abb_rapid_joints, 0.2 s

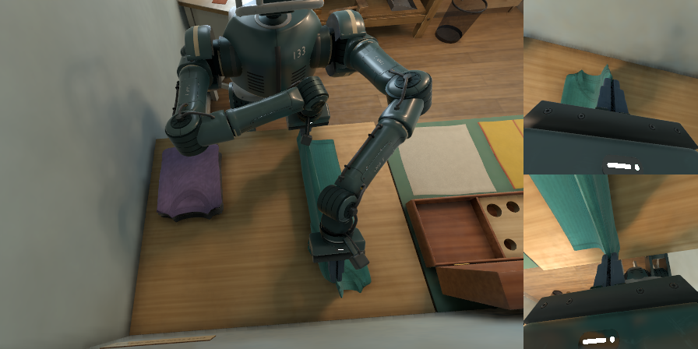R joints 100 5 -83 108 -69 89 -75, 267 70 914, -18 6 -98, -2 -100 -6, 3. L joints 109 10 -115 63 84 -59 57, 687 67 918, 60 3 -80, -1 -100 -5, 3. Torso joints 260. Base. Camera 711 -88 1566, -43 1 -90, 11 99 -4
T_ROB_R: MoveAbsJ [99.5,5.3,-82.6,108.0,-69.4,88.8,-75.3], vmax, fine, tool0;
T_ROB_R: g_MoveTo 3.1;
T_ROB_L: MoveAbsJ [108.6,10.1,-114.7,63.0,84.1,-59.0,56.6], vmax, fine, tool0;
T_ROB_L: g_MoveTo 3.1;
Set_torso [259.7];
Set_base [0.0,0.0,0.0];

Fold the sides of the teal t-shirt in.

T_ROB_R: MoveAbsJ [97.6,8.6,-83.4,111.6,-71.4,86.9,-76.0], vmax, fine, tool0;
T_ROB_R: g_MoveTo 0.0;
T_ROB_L: MoveAbsJ [107.8,7.3,-116.7,61.9,83.4,-58.0,58.7], vmax, fine, tool0;
T_ROB_L: g_MoveTo 0.0;
Set_torso [258.8];
Set_base [-0.2,0.0,0.0];
